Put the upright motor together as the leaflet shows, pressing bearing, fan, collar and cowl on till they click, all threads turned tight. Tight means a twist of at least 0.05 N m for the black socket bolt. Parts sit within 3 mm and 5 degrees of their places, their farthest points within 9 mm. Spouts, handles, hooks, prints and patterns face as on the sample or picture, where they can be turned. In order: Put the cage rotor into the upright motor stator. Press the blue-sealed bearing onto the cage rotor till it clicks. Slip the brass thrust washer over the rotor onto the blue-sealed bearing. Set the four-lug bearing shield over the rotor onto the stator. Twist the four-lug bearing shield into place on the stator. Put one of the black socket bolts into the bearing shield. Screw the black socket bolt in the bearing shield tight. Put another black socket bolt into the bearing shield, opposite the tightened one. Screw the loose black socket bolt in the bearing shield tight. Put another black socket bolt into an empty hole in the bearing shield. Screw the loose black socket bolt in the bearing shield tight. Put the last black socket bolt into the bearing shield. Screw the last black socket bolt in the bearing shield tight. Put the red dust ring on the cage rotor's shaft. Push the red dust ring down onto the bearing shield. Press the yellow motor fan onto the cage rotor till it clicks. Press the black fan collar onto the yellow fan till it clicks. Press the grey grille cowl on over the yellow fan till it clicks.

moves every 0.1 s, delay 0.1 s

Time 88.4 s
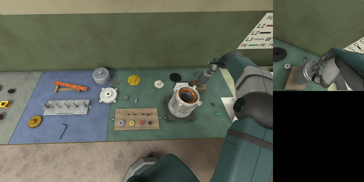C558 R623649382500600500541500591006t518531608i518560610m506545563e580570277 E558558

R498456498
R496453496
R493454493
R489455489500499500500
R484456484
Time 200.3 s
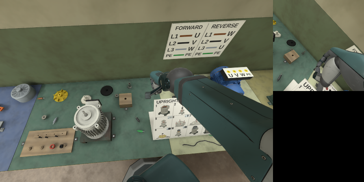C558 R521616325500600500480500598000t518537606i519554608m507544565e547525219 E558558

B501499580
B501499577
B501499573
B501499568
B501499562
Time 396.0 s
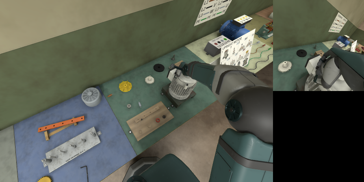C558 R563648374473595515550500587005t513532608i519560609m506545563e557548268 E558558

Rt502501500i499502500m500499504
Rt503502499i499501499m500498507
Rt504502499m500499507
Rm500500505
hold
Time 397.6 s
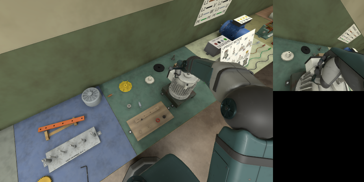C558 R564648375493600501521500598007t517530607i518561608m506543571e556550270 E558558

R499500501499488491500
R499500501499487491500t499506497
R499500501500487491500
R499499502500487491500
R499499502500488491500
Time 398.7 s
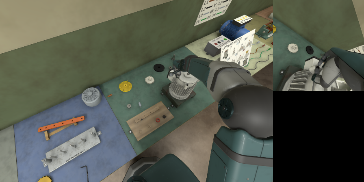C558 R564648375516599502489500599005t518532607i518561608m506543571e555550270 E558558

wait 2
Rt500502499i501494500m500501503
Rt500500499
R501500502i500497499
Rt500511495i501493495m500500499
Rt501520489i503485489m500500497
Rt502526484i505479484
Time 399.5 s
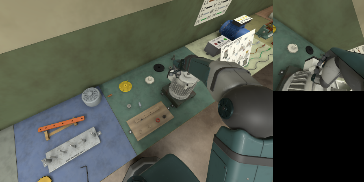C558 R564647375516599502489500599005t519531607i518559609m506544574e555550270 E558558

Rm500500497
Rt501526483i504478483m500500497
Ri505478483m500500497
Rm500500497
hold
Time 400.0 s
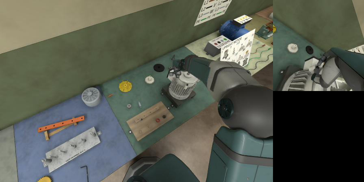C558 R564647375516599501489500599005t519532607i518559609m506544568e555550270 E558558

Rm500500497
hold
Rm500500497
hold
hold
Rm500501499
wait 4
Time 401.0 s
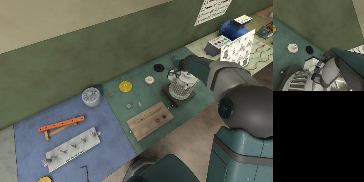C558 R564647375516599501489500599005t519532608i518559609m506545563e555550270 E558558

hold
R500500501500501501500
R500500501500503503500
R500500501500505504500
R501500501500506504500
R501500501500506504500
R501500501500506504500
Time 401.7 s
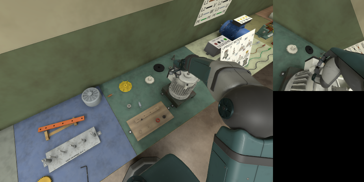C558 R564647375511599500495500600005t518532608i518559609m506545563e555550270 E558558

R501501501500506504500
R501501501501506504500
R501501501501506504500
R501501501500506505500
R501501501500507505500
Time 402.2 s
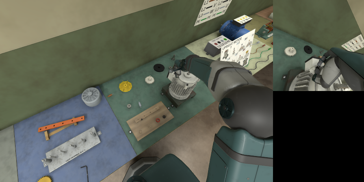C558 R564647375504600500506500600005t517532608i518559609m506545563e556550270 E558558

R502501501501506504500
R502501501501506504500
R502501501501506504500
R502501501501507505500
R502501501501507505500
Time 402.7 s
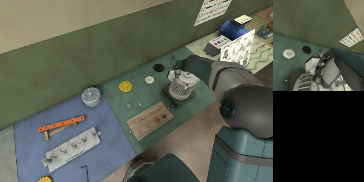C558 R563647375496600500516500599005t515532608i518559609m506545563e556550270 E558558

R502501501501506504500
R502501501501506504500
R502501501501506504500
R502501501501506504500
R502501501501507505500
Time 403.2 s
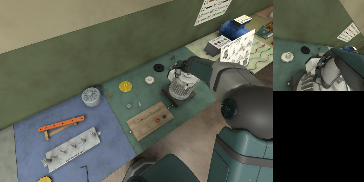C558 R563647375489599503527500596005t514532608i518559609m506545563e556550270 E558558

R502501501502507505500
R502501501502506504500
R501501501502506504500
R501501502502506505500t507526482i504481486
R501501502502506505500
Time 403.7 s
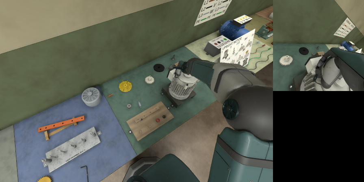C558 R563648374482598507537500593002t513533608i519555607m506545563e556549269 E558558

R501501502502505504500
R501501502
hold
R500501501500500500500i504480485
hold
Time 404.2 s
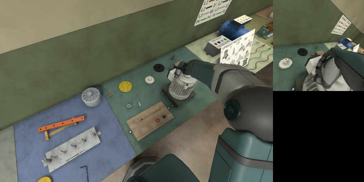C558 R563647374478597511543500590002t513533608i519556607m506545563e556549269 E558558

hold
hold
hold
R500500500
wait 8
Rt505516491i502487492
Rt501503499i500497499
Rt500498500i500502500
Rt500496500i499504500
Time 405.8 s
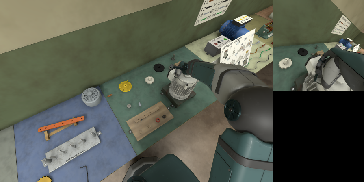C558 R563647374478597511543500590002t513533608i520556608m506545563e556548268 E558558

Rt500496500
Rt501498499i499503500m500499503
Rt503501499m500499507
Rt504502499i500501500m500498507
Rt503502499i500501500m500500506
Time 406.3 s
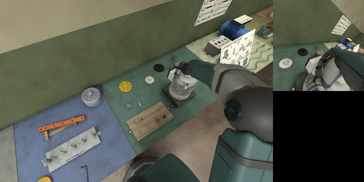C558 R563647374478597511543500590007t514530607i518560608m506544566e556548268 E558558

Rm500500505
Rm500500502
R500500500499498499500m500500502
R499500501498493495500
R499500502497489492500
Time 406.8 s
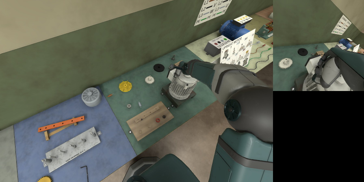C558 R563647374478597510542500591005t517532606i518561608m506543573e556549268 E558558

R499500501497488491500
R499500501497488491500t501501500
R499500501498488491500m500500501
R499500500498488491500
R499500500499488491500
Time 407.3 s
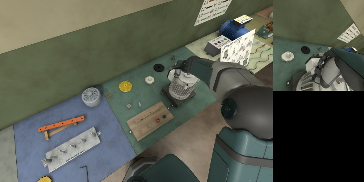C558 R563648374492600502522500598005t518532606i518561608m506543574e556550269 E558558

R499499501499488491500
R499499500499487491500
R499500500500487491500
R499500500500488491500
R499500500500490493500
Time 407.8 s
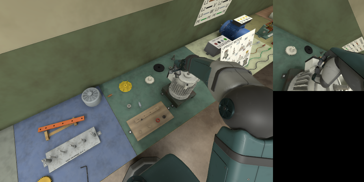C558 R564647374509600500498500600004t518533606i518561608m506543574e555550270 E558558

R499500500500494496500
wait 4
Rt499500500
hold
hold
Rt500504500i500495500
hold
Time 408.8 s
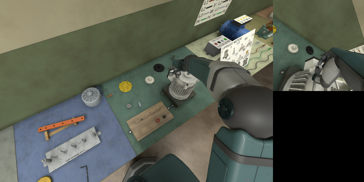C558 R563647375516599501489500599004t517533606i518561608m506543574e555550270 E558558

Rt500499500i500495500
Rt501501498i501498498
Rt501503498i501497498m500500498
Rt501505498i501497498
Rt500503499m500500498
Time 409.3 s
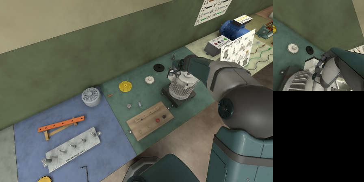C558 R563647374516599501489500599000t518534606i519557607m506543573e555550270 E558558

Rt500503499
Ri500498499m500500499
Rt500504499i500497499m500500498
Rt500505498i500496499
hold
Rt500507497i501495498
Ri501494497m500500499
Rt500508497
Rt501509496
Ri502493496
hold
Rt501510495i502492495m500501499
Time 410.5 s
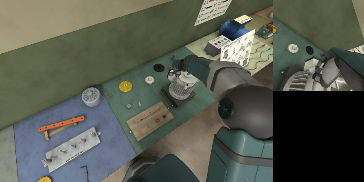C558 R563647375516599502489500599000t518535606i520556607m506543569e555550270 E558558

hold
Rt500511494i500491494m500500499
hold
Rt501512494i501490494m500500499
Rt502513493i502489493
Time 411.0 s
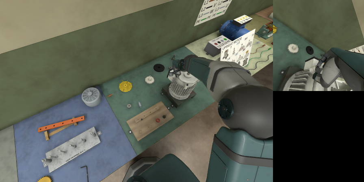C558 R563647374516599502489500599000t518536606i519556607m506544568e555550270 E558558

R501500501500501501500
R501501501500503502500t501514492i497490493m500500499
R501501501500505504500
R501500501500506504500t502515491i498488492m500500499
R503500501500506504500
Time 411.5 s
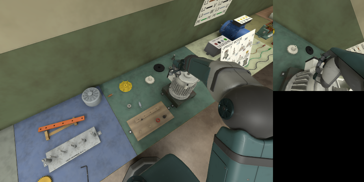C558 R563647374512599501494500600000t516535606i519555608m507544567e555550270 E558558

R503500500500506504500t505517490m500500499
R502501500500506504500i502486490
R502501500500506505500
R503501500500506505500t505518489i502485490
R503501500500506505500
